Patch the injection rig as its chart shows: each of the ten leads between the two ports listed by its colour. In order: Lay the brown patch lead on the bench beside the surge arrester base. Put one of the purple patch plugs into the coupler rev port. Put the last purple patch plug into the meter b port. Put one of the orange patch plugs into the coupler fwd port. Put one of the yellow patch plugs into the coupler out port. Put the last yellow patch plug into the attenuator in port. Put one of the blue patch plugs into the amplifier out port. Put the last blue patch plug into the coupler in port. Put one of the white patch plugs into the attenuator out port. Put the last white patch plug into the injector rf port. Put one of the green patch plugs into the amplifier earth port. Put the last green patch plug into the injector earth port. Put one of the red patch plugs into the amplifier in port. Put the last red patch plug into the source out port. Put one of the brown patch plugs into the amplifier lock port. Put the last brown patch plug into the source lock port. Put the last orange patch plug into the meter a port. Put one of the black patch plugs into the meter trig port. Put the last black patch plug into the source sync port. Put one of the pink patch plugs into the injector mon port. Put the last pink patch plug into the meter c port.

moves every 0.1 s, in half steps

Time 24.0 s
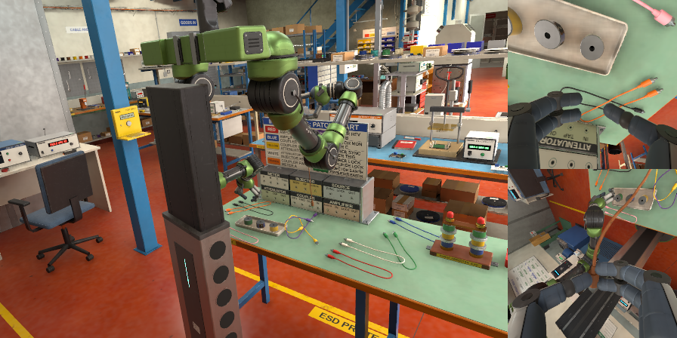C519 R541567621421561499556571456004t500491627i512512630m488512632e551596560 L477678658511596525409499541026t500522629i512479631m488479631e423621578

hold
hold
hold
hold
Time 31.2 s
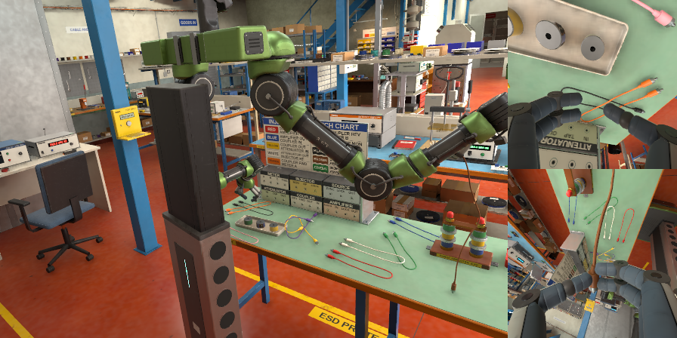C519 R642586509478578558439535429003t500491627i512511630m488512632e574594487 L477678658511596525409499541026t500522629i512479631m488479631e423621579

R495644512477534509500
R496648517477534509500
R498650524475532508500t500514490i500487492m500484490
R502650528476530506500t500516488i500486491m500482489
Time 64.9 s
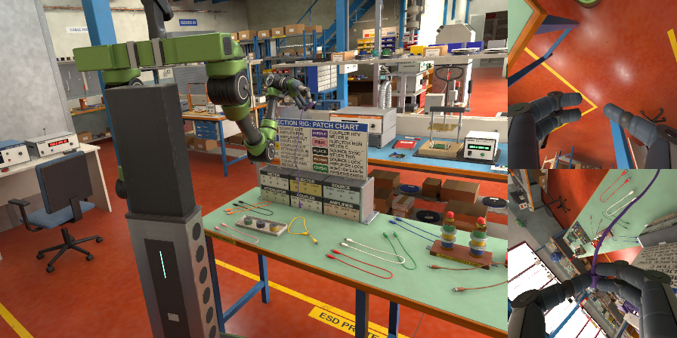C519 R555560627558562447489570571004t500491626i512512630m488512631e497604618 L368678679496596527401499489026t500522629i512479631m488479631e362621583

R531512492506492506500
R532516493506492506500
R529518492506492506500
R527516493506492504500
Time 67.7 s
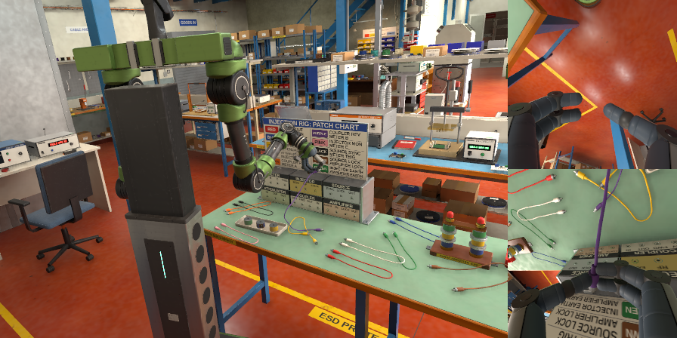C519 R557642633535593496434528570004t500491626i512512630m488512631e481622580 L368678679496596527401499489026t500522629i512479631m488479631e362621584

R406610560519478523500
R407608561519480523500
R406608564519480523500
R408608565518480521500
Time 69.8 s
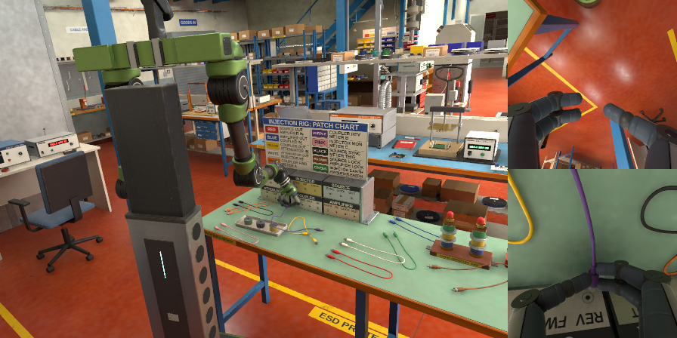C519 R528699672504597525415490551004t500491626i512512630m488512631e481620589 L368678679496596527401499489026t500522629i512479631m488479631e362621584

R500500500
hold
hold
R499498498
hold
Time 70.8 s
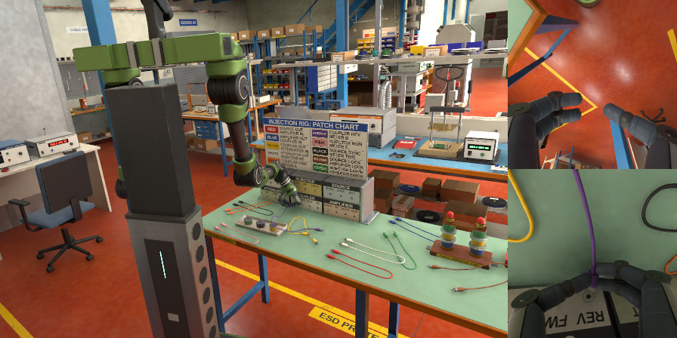C519 R529699672503597525414490551004t500491626i512512630m488512631e481620589 L368678679496596527401499489026t500522629i512479631m488479631e362621584

R516492499
R515494501
R510496505500498500500
R510496509
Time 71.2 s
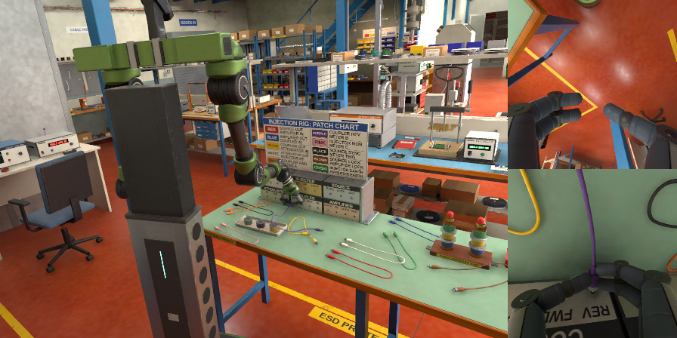C519 R531698673502597525414489549004t500491626i512512630m488512631e483619590 L368678679496596527401499489026t500522629i512479631m488479631e362621584

R508496512
R508496512
R508498510t500513491i500486492m500485491
R508498510t500515489i500485491m500483489
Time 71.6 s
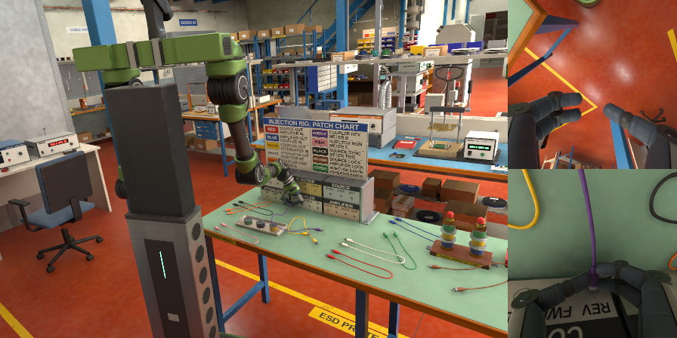C519 R532698674502597524414489549004t500491626i512512630m488512631e483619592 L368678679496596527401499489026t500522629i512479631m488479631e362621584

Rt500517487i500483489m500481487
Rt500518486i500482489
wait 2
R508494512
R512494517
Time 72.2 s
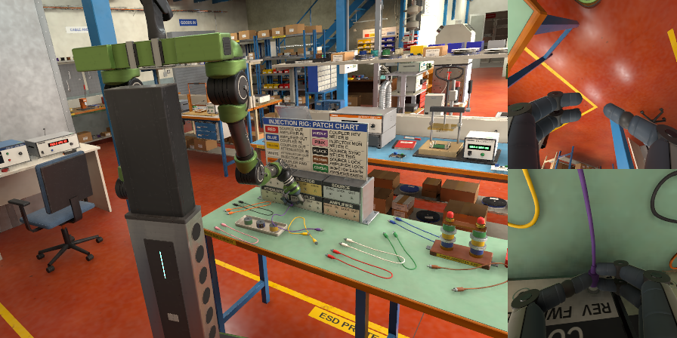C519 R533699674502597524414489549004t500491626i512512630m488512631e484619593 L368678679496596527401499489026t500522629i512479631m488479631e362621584

R516492522
R519492525
hold
hold
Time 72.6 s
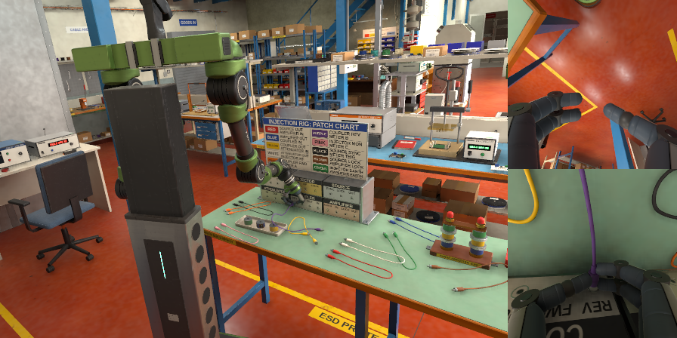C519 R533699675502597524414489549004t500491626i512512630m488512631e485618595 L368678679497596527401500489026t500522629i512479631m488479631e362621584

R509492514
R504494507
R500496500
R496496495
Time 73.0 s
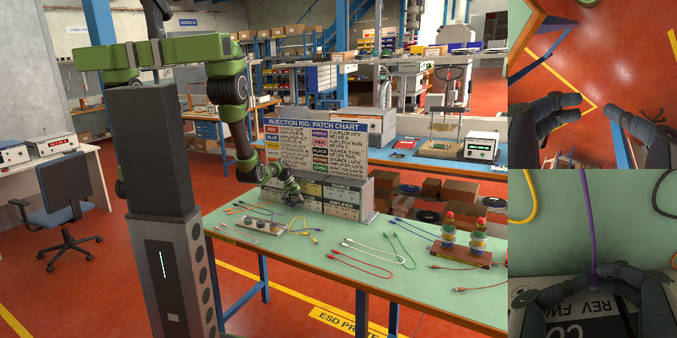C519 R533699675502597524414489549004t500491626i512512630m488512631e484618594 L368678679496596527401500489026t500522629i512479631m488479631e362621584

R496496493
hold
Rt500517488i500484490m500482488
R496496495t500514491i500486492m500484490
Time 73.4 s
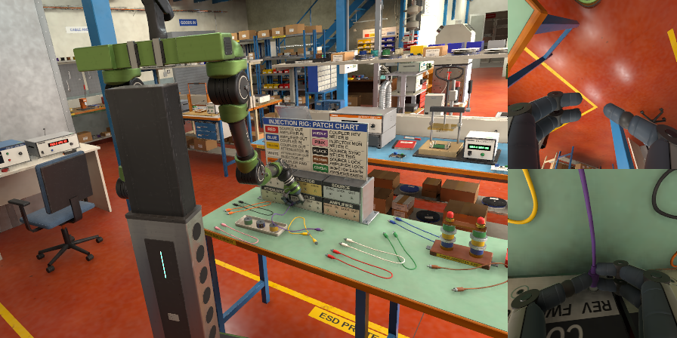C519 R533698675502597525414489549004t500491626i512512630m488512631e484619593 L368678680496596527401499489026t500522629i512479631m488479631e362621584

Rt500515490i500485491m500483489
Rt500517487i500483489m500481487
Rt500515489i500485491m500484489
R497498497t500505496i500495495m500493494
Rt500492502i500506499m500505498
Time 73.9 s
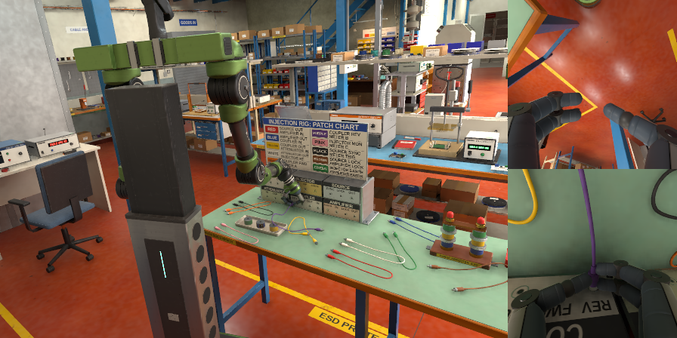C519 R533698675502597525414489549004t500491626i512512630m488512631e484619593 L368678679496596527401499489026t500522629i512479631m488479631e362621583

Rt500487503i500509500m500509499
R499498496t500486504i500510501m500511500
R499496498i500507501m500507501
R499492498t500497501i500503500
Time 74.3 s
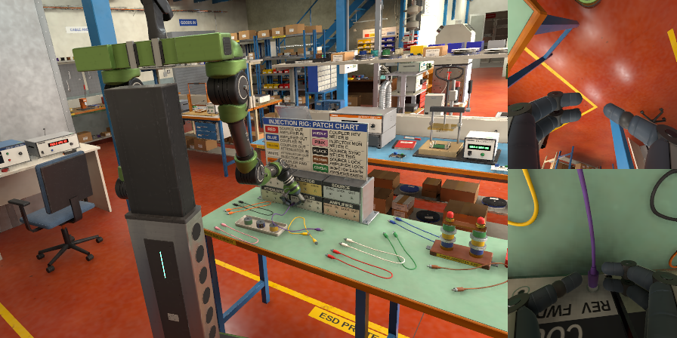C519 R533698674502597525414489549026t500477629i512521630m488521631e484619593 L368678679496596527401499489026t500522629i512479631m488479631e362621583

R499482496
R492470488
R481454475
R477442451500508500500
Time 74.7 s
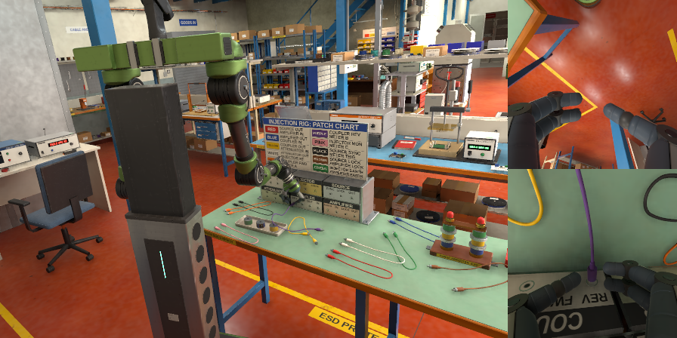C519 R532694673502597525414489549027t500477630i512521630m488521631e482619590 L368678679496596527401499489026t500522629i512479631m488479631e362621584

R481436420500522500500
R499440392499540498500
R522454374499560496500
R546470368499576496500
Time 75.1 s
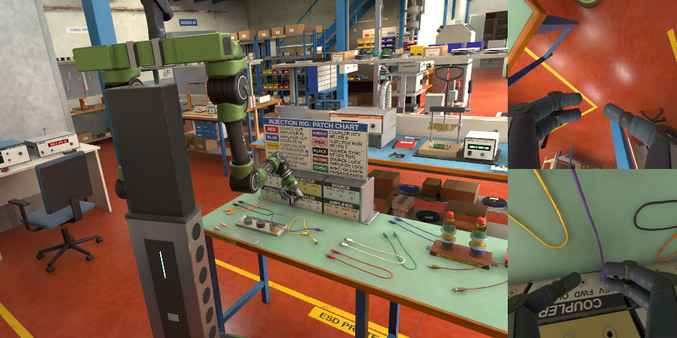C519 R531685658507597524424490564027t500477630i512522630m488521631e478622578 L368678679496596527401499489026t500522629i512479631m488479631e362621584

R560484367498584494500
R569492373498586494500
R572498376496586495500
R571504379496588495500
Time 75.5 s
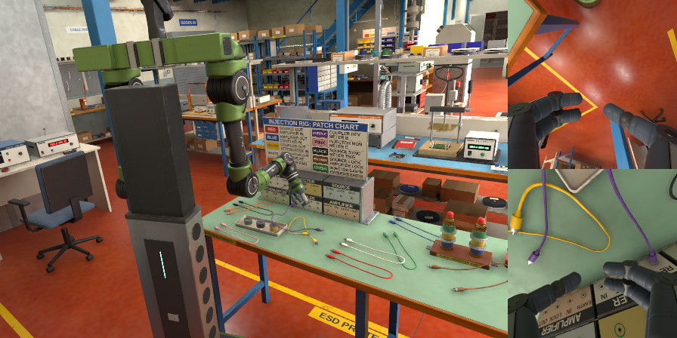C519 R542683638520597517461492592027t500477630i512522630m488521631e476623572 L368678679496596527401499489026t500522629i512479631m488479631e362621584

R571510381496588493500
R566518389494586494500
R559530400490580497500
R545542421489568499500
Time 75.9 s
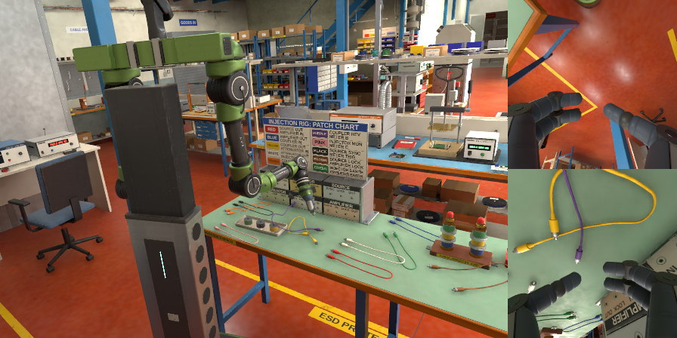C519 R552685621527596505502494600027t500477630i512522630m488521631e479622573 L368678679496596527401499489026t500522629i512479631m488479631e362621584

R530556445488550502500
R515558470490530501500
R504552486494514502500
R498534494
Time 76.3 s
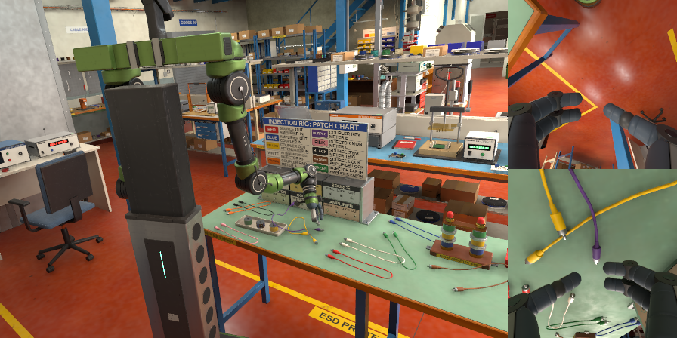C519 R557694612526596491530500595027t500477630i512522630m488521631e485621578 L368678679496596527401499489026t500522629i512479631m488479631e362621584

R497518497
hold
R499500498502500499500
hold
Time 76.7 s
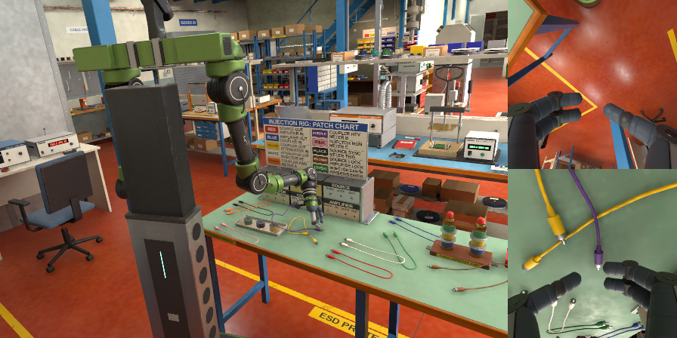C519 R557697612526596491531501595027t500477630i512522630m488521631e485621578 L368678679496596527401499489026t500522629i512479631m488479631e362621584

hold
R498508507500504500500
R494518513500508500500
R494532519499510498500
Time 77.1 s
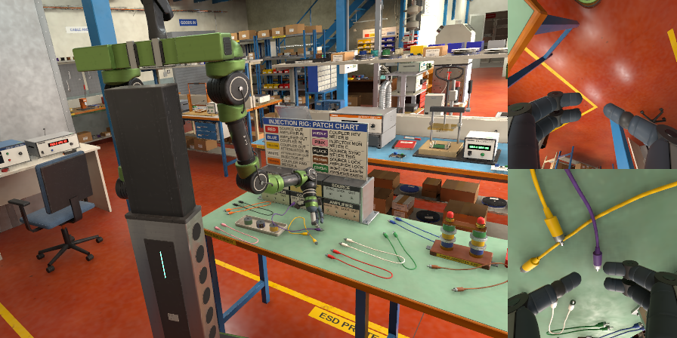C519 R556698613526596491532500595027t500477630i512522630m488521631e486621579 L368678679496596527401499489026t500522629i512479631m488479631e362621584

R491540518499510498500
R494538513
R496528506
R498516501
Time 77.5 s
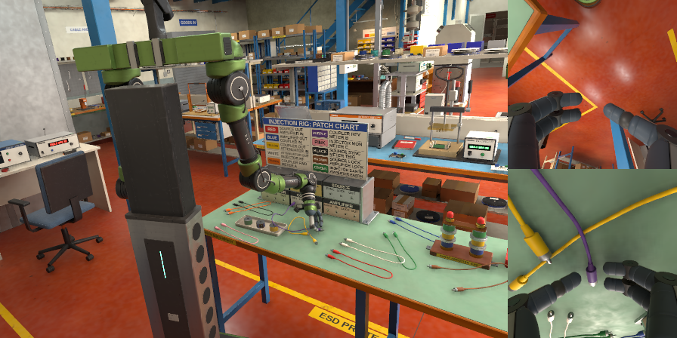C519 R556704615526596489536500593027t500477630i512522630m488521631e489620582 L368678679496596527401499489026t500522629i512479631m488479631e362621584

hold
hold
Ri500500501
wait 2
R499502498t500505500i500496501m500495500
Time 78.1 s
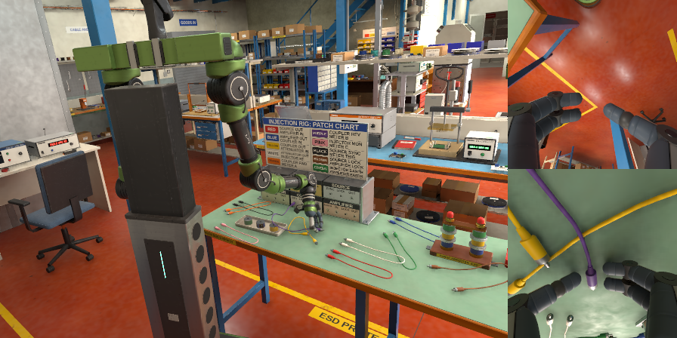C519 R556705615526596490537500593027t500477630i512521630m488521631e489620582 L368678679496596527401499489026t500522629i512479631m488479631e362621584

R499506498i500496501
Rt500505500i500496501m500495500
Rt500505500i500496501m500495500
Rt500505500i500496501m500495500
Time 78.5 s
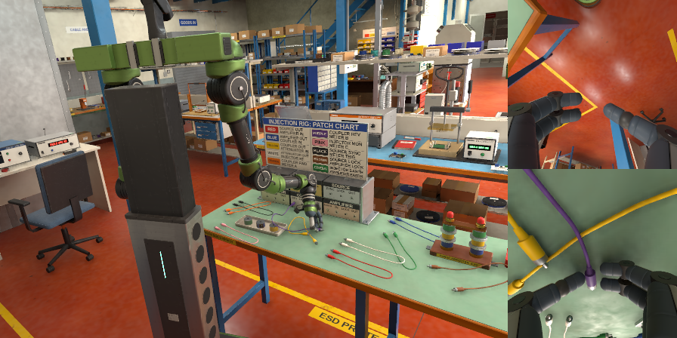C519 R556705616526596490537500593017t500483630i512517630m488516631e489620583 L368678679496596527401499489026t500522629i512479631m488479631e362621584

R496504495500500500500t500505500i500496501m500495500
Rt500505500i500496501m500495500
Rt500500501i500496501m500499500
Rt500499500i500496501
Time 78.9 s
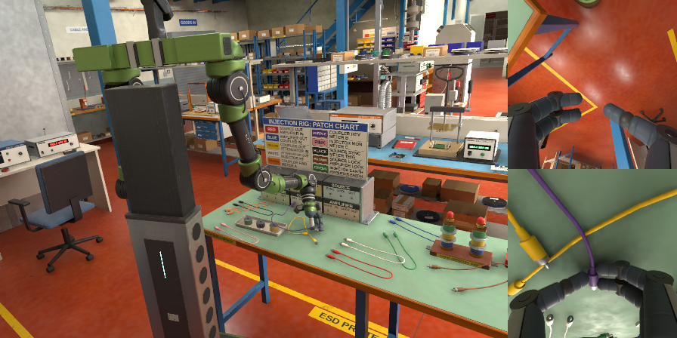C519 R556705615526596490537500593008t500487630i512513630m488513631e489620582 L368678679496596527401499489026t500522629i512479631m488479631e362621584

R499504498t500501500i500501501m500499499
Rt500510494i500495498m500492496
Rt500518487i500489494m500486492
Rt500523481i500484490m500481488
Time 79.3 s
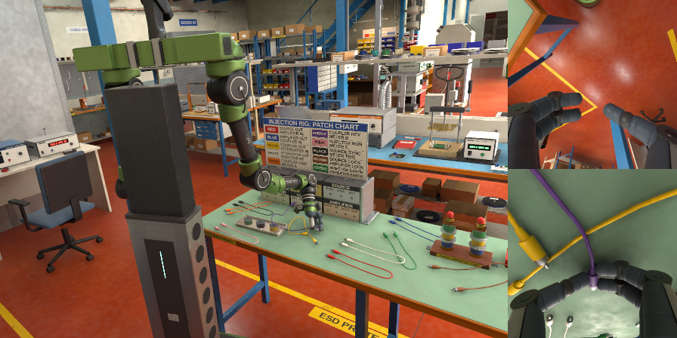C519 R556705615526596490537500593006t500489628i512512629m488512631e489620582 L368678679496596527401499489026t500522629i512479631m488479631e362621584

Rt500520484
Rt500518487
hold
R499498496
R499488496
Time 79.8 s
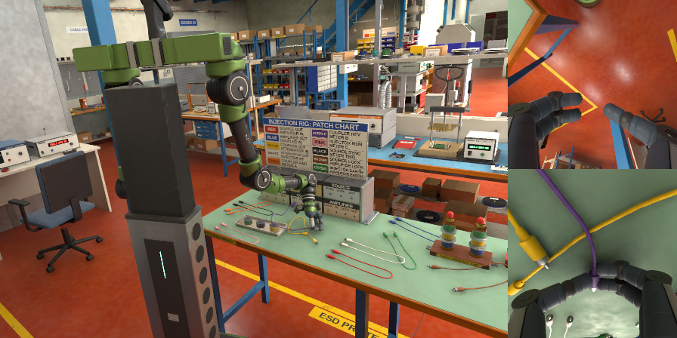C519 R556705615526596490537500593004t500492625i512512630m488513631e489620582 L368678679496596527401499489026t500522629i512479631m488479631e362621584

R499468498500498500500
R498442501503494497500t500516489i500484491m500482489
R492416509510486492500t500513492i500487493m500485491
R485392518516472486500t500512493i500488494m500486492
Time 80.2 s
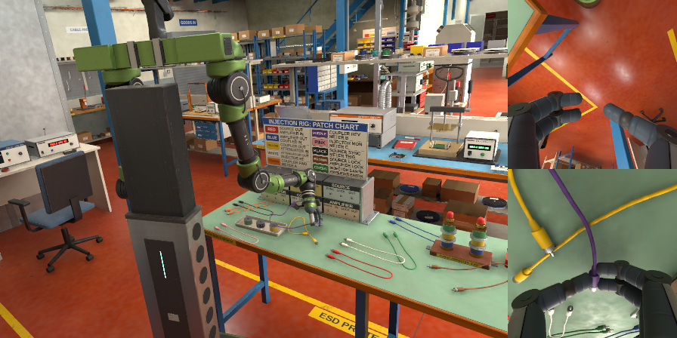C519 R556698616527596492534498594004t500491626i512512630m488513631e486621579 L368678679496596527401499489026t500522629i512479631m488479631e362621584

R477374531521460480500t500514491i500487492m500484490
R466362543521450480500t500516489i500485491m500483489
R453360554519444481500t500518486i500483489m500481487
R442362566518442483500
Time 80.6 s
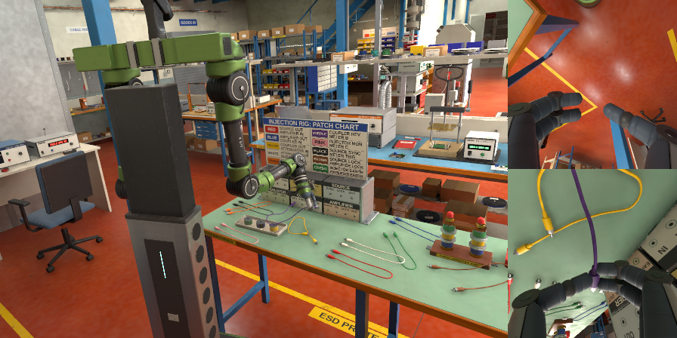C519 R551677622536592511509485598004t500492626i512512630m488513631e475623569 L368678679496596527401499489026t500522629i512479631m488479631e362621584

R427380578513438487500
R415402590509436490500
R401430601502436495500
R393456608499436496500
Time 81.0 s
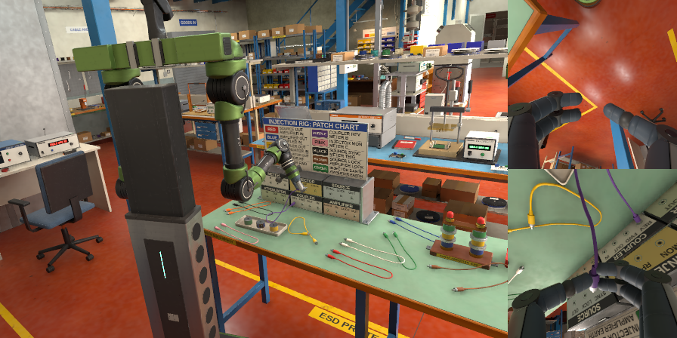C519 R539660637535589529474480594004t500492626i512512630m488513631e471623565 L368678679496596527401499489026t500522629i512479631m488479631e362621584

R388478612494438500500
R384494613492438501500
R384506613491440503500
R385514615489442504500
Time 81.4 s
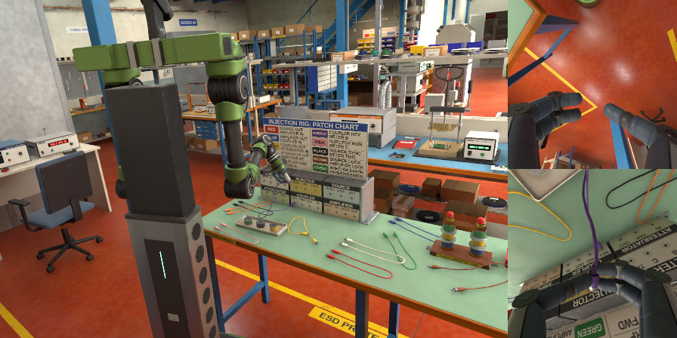C519 R520657655524591535443484581004t500492626i512512630m488513631e473623569 L368678679496596527401499489026t500522629i512479631m488479631e362621584

R388522618487444505500
R391530620487446505500
R405540619486450503500
R428552618489456504500
